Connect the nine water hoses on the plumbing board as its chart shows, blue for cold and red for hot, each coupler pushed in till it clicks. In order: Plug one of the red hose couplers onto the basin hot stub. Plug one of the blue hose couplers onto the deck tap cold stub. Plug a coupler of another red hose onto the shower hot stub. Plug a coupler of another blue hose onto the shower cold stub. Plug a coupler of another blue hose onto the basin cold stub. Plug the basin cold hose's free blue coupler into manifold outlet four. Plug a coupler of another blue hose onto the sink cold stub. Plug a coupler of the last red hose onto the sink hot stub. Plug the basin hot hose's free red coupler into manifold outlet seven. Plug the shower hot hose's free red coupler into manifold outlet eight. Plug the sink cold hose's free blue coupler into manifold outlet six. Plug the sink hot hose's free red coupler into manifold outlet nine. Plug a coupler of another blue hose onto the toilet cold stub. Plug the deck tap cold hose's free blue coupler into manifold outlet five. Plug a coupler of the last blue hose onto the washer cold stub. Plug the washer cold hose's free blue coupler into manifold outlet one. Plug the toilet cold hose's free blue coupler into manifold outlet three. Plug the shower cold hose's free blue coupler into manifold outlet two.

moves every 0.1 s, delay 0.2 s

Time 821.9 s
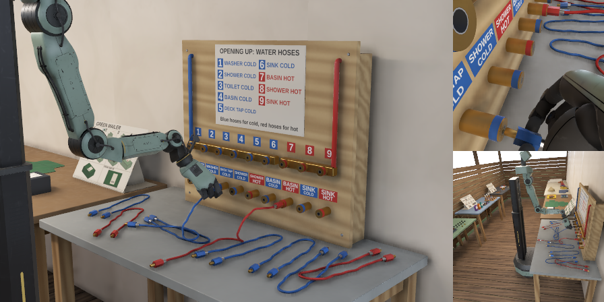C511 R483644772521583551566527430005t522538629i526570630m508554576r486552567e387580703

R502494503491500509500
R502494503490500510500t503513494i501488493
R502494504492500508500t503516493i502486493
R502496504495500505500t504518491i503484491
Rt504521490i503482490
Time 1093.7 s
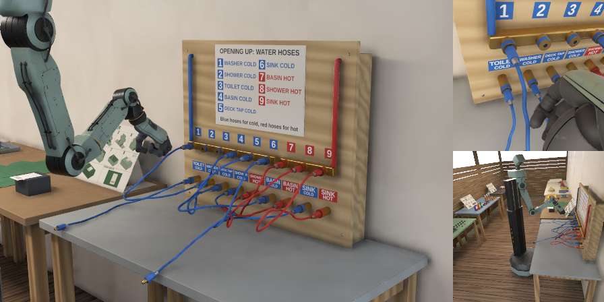C511 R423609777475591533596518521019t522529628i523583630m508553590r487549580e370592679

R469517488503466500500
R469518488504467500500
R469518488504467501500
R469517488504467501500
R469518489504467502500
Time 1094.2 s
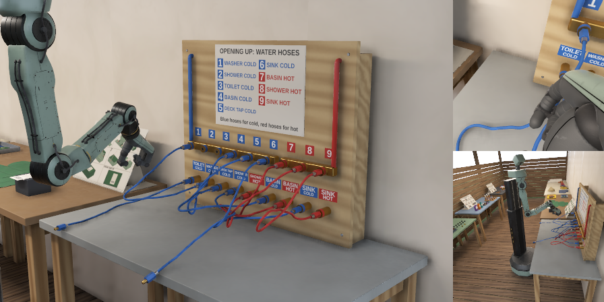C511 R405618769461590517564514575019t522529628i523583630m508553590r487549580e365594667

R469519489503467502500
R468519489503467502500
R467519489503466503500
R467519488503466504500
R467520488502467504500
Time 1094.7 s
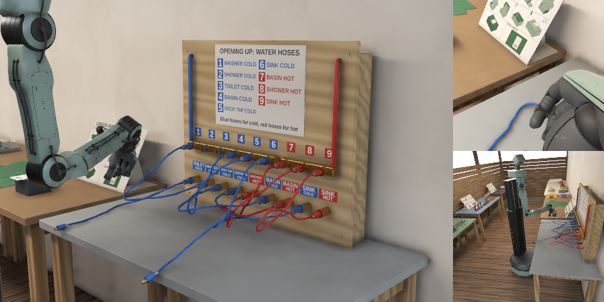C511 R387628762455589495507509599019t522529628i523583630m508553590r487549580e365594667

R465523487501467504500
R464524487501466504500
R463526486501467504500
R464528486501469504500
R467528486500473504500
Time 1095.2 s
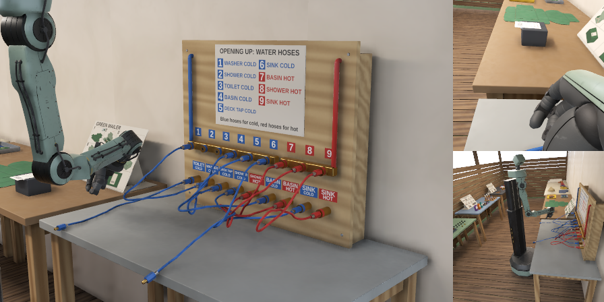C511 R368640754461587471446503584019t522529628i523583630m508553590r487549580e367593674

R475527488500481503500
R484523492500488502500
R492512495
R498503499500499500500
hold
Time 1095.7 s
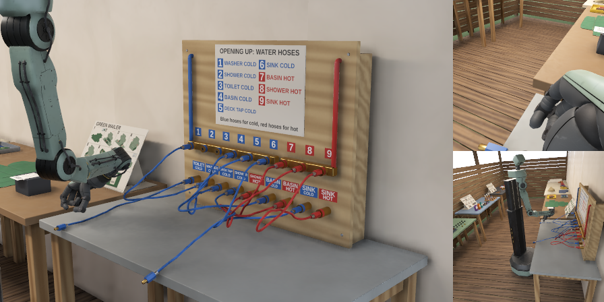C511 R355654747470586458418500558019t522529628i523583630m508553590r487549580e367592679

hold
R495507492500501500500
R491515484
R489517481501502499500
R491516484
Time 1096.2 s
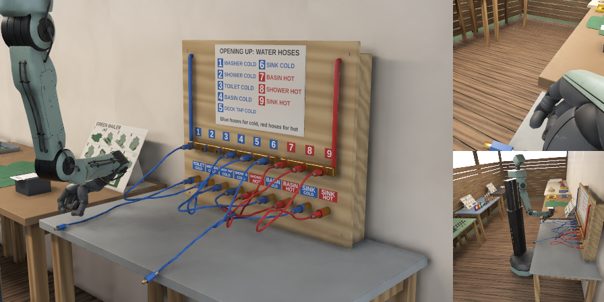C511 R353657744470586458419500558019t522529628i523583630m508553590r487549580e366593675

R493515488
R495515493500501500500
R498512497
R499508498
R500503500
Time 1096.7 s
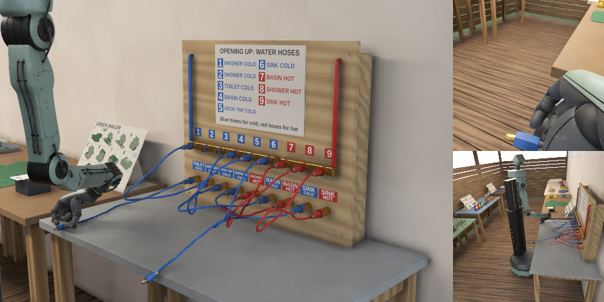C511 R349666738470586460420500560019t522529628i523583630m508553590r487549580e364594670

R500501500
hold
hold
Rt500502500i500497500
Rt500504500i500495500
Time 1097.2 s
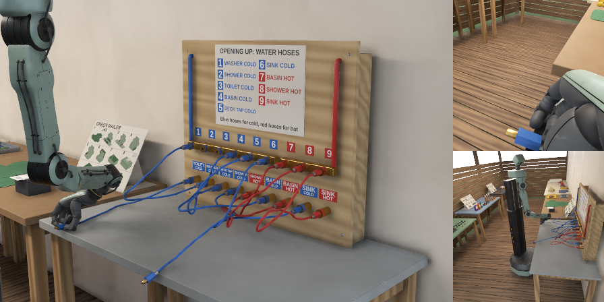C511 R349666738470587460420500560019t522529628i523583630m508552589r487549580e364594670

hold
Rt500503500i500495500
Rt500502500i500495500
Rt500502500i500495500
Rt500503500i501495500
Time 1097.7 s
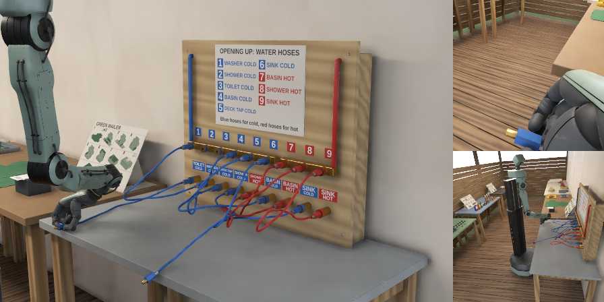C511 R349666738470587460420500560011t522534628i523576631m508552589r487549580e364594670

Rt500503500i500495500
Rt500499500i501495500
Rt501507497i502492496m500500499r500500499
Rt502518492i503483490m500500496r500500496
Rt503526487i504478485
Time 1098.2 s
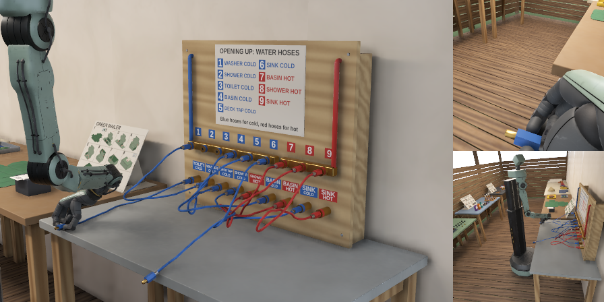C511 R349666738470587460420500560007t522535629i524571631m508552589r487549579e364594670

Ri505479487m500500496r500500496
Rt503521490i504482490m500500496r500500497
Rt503517492i502487494m500500496r500500497
Rt503513494i502490496m500500496r500501497
Rm500500496r500501497
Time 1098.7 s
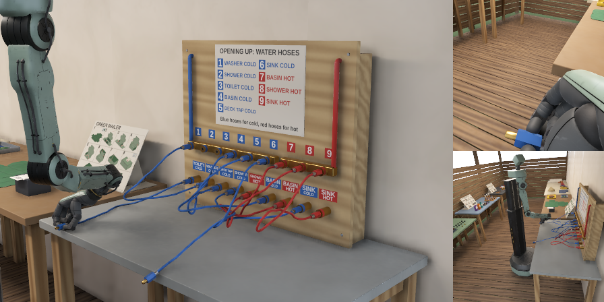C511 R349666738470587460420500560005t521537629i525569629m508553582r487549573e364594670

R502493499500501500500t503517492i503486494r500501497
R504479499500503500500t503520490i503484492m500500497r500501497
R511465498500509499500t503516492i501488494m500501497r500501497
R521458495499517499500t504513493i500490495r500501497
R531456492498525499500t504517491i502487493r500501498
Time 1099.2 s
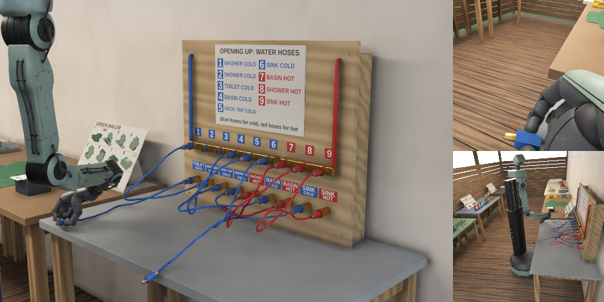C511 R352658738468587462424500565005t520537629i525569629m508553577r487551568e362594665

R539457489497530499500t504520490i502485492
R544460488497533499500t504522488i504483490r500501500
R545465489496534499500t505524487i504481489
R545469491496534499500t506525486i502480488
R544472493496534499500
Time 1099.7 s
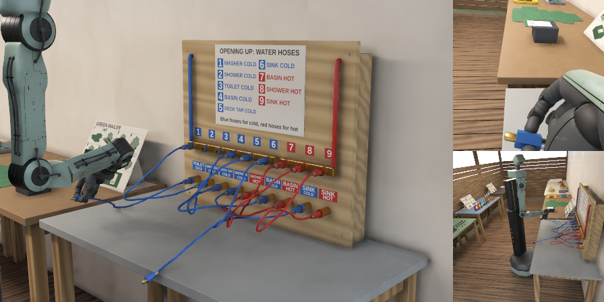C511 R372635733453587482471505596005t520537629i525569629m508554576r487552567e353594653

R544474494496534499500
R544475495496534500500
R543476496496534500500
R542477497496534500500
R542478499496534500500
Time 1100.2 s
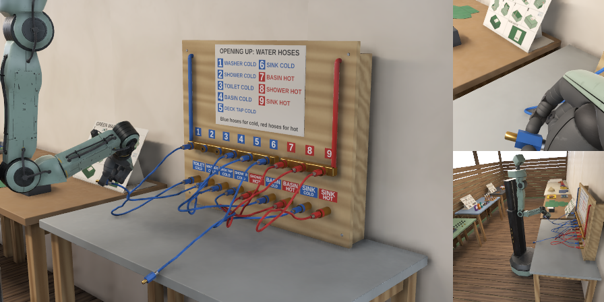C511 R396621732450586508535511593004t520538629i525569629m508554576r487552567e348593653

R543480502497534501500
R544482504497535501500
R544483506498535501500
R544485509498535501500
R544487512498535502500
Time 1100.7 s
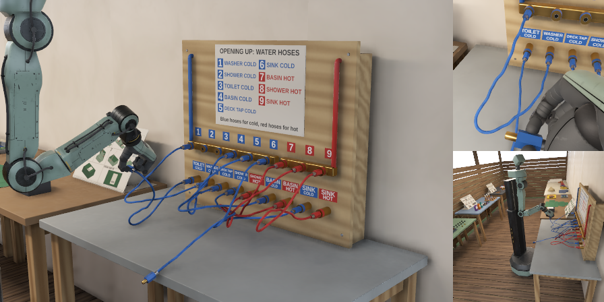C511 R419610734461586533583518553004t520538629i525569629m508554576r487552567e351594655

R545490516499535502500
R546493519499535501500
R547495523500535501500
R547497527500535502500
R547500531500535502500
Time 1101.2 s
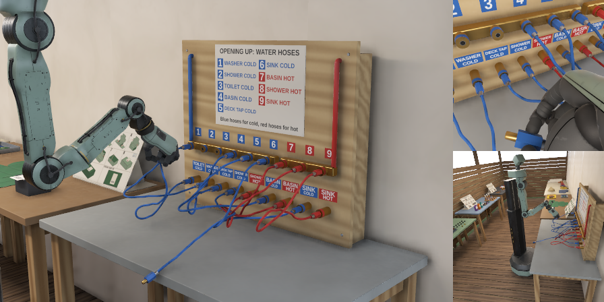C511 R442606742481585549597522498004t520538629i525569629m508554576r487552567e362594662

R548501534500534501500
R547502535501532501500
R544502535501529501500
R537501532500522500500
R530501526500513499500
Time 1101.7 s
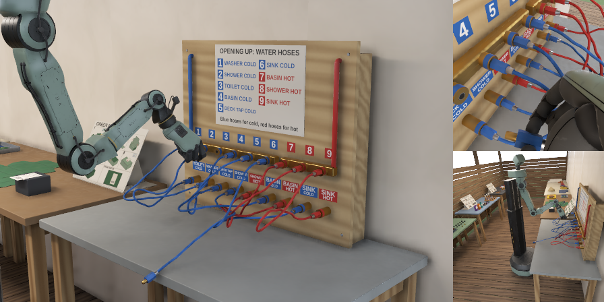C511 R471607762512584553574528438004t520538629i525569629m508554576r487552567e386586689

R521501519500506499500
R510500509
R502499502500501500500
Rt507524487i504481489
Rt506520490i503484492m500501499
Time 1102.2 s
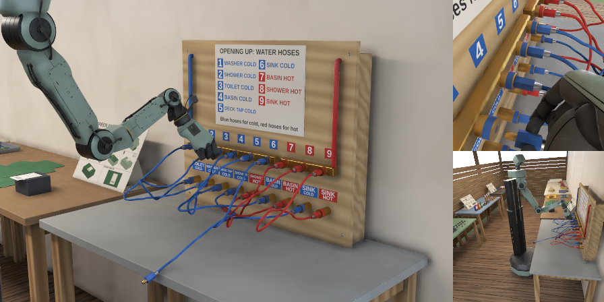C511 R480607770519584551565527430004t520538629i525569629m508554576r487552567e393580699

Rt505515493i502488495m500501498r500501498
Rt504512494i502491496r500500499
Rm501500500
Rm500500501r500500501
hold
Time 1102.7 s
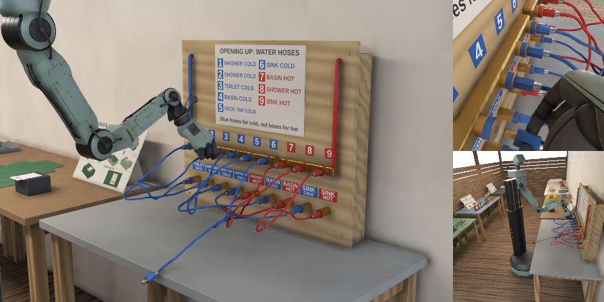C511 R480607770519584551565527429006t523537629i525569630m508555574r487552566e393580699

hold
R503501503
R505502505499500499500
R505501505
R503500503
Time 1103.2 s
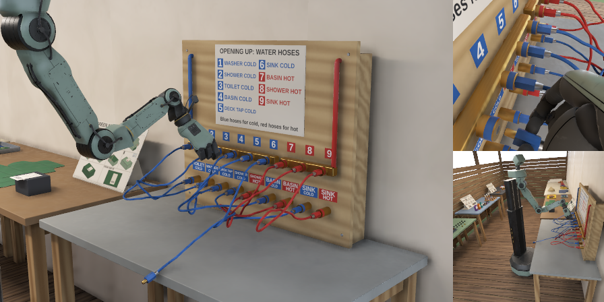C511 R482607771520584550566527429006t523537629i525570630m508555575r487553567e394580700

R503499502500500501500
R503499502499499501500
R503498502497497503500t501512495m500499501r500499501
R502497502495496505500
R503496503495496505500t501513494i501489494
